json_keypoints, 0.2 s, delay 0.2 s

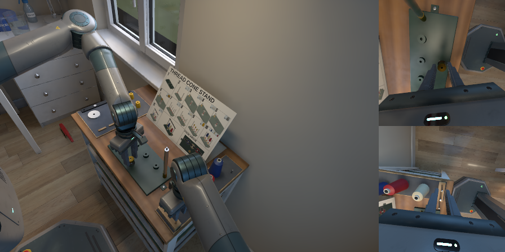R 470 -261 132, 0 1 -100, -100 -5 0, 22. L 471 53 58, 0 0 -100, -95 -32 0, 36. Base. Camera 269 -418 798, 52 46 -72, 75 -64 13
{"right": {"points": [469.9, -261.2, 251.8, 491.3, -259.5, 131.9, 448.9, -261.6, 131.8]}, "left": {"points": [471.4, 53.1, 177.7, 444.5, 44.0, 57.8, 497.9, 62.3, 57.7]}, "base": [0.0, 0.0, 0.000]}

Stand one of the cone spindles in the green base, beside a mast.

{"right": {"points": [466.8, -259.3, 225.2, 488.2, -257.7, 105.2, 445.8, -259.7, 105.1]}, "left": {"points": [470.9, 53.1, 178.1, 465.9, 25.7, 58.0, 476.1, 81.0, 58.2]}}
